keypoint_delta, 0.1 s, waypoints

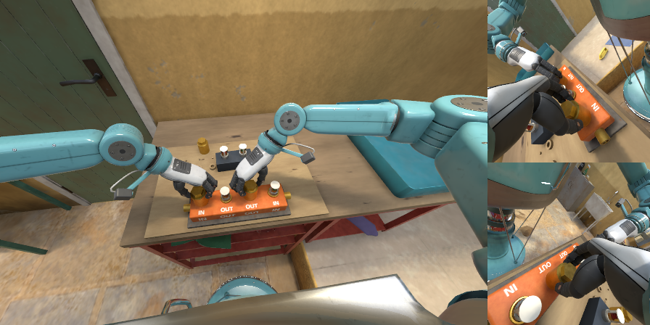R 19 419 245, 1 100 -2, -90 0 -44, 38, tips 15 20 124, 24 73 125, 6 73 125. L -131 421 224, -1 100 1, -99 -1 -10, 38, tips 16 -20 124, 23 -73 125, 6 -73 125. Base. Head -8 51. Camera 535, 0 78 63, 100 0 0

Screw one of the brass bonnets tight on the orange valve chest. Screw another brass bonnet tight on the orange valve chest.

R502501500489500478506500522t503513497i499495499m500495498 L500499500517501519486501483t498486497i499506499m500506499 B500500500 E504498
